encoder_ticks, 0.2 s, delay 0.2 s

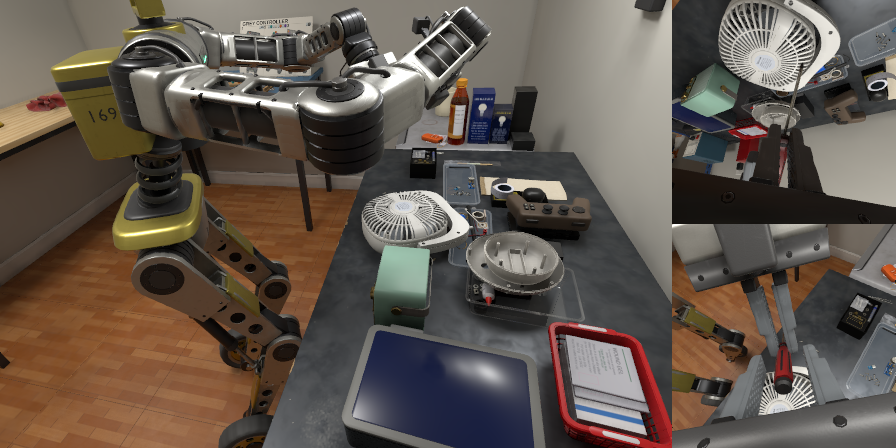R joints 84 46 -76 86 -54 77 -71, 471 -109 1025, -15 70 -70, 95 30 9, 39. L joints 75 20 -69 102 71 -69 3, 463 -78 1004, 26 -58 -77, 95 30 9, 9. Torso joints 395. Base. Camera 179 -799 1271, 16 81 -57, 97 -25 -8
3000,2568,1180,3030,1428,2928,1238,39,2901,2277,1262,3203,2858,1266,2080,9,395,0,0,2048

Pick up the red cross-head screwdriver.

2999,2567,1180,3031,1428,2927,1238,0,2901,2277,1262,3203,2858,1266,2080,0,395,0,0,2048
